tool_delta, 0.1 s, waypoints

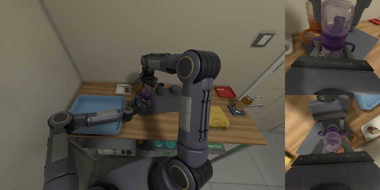R 34 554 531, 0 100 0, -81 0 58, 60. L 31 641 528, 54 32 78, 82 0 -57, 67. Base. Camera 706, 0 75 66, 100 0 0

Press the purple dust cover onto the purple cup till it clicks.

R500500506500500500494 L500500500500500500494
